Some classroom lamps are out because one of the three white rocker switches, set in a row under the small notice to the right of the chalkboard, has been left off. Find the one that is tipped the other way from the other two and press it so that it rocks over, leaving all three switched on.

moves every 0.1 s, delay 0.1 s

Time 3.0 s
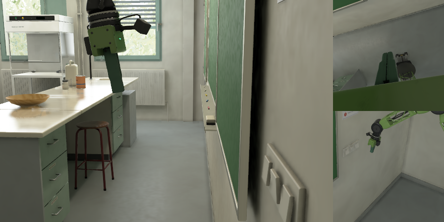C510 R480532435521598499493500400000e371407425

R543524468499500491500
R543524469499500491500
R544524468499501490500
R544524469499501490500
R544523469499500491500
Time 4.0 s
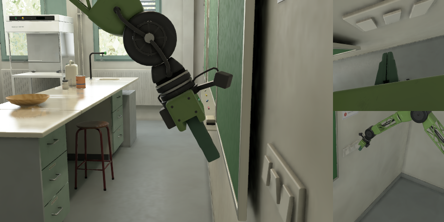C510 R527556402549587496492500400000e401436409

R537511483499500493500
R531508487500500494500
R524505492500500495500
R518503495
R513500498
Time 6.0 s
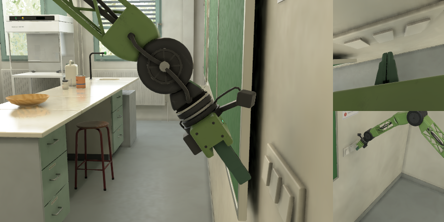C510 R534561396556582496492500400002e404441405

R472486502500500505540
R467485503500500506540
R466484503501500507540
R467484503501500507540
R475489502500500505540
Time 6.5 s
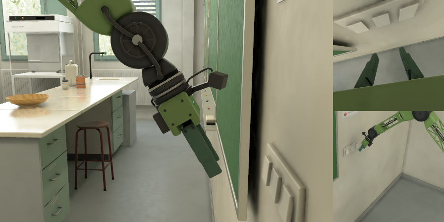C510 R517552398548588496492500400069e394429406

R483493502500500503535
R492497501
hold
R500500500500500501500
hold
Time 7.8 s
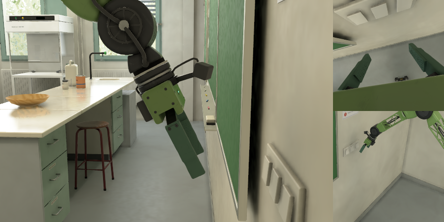C510 R513550398545589496492500400104e391426406

done
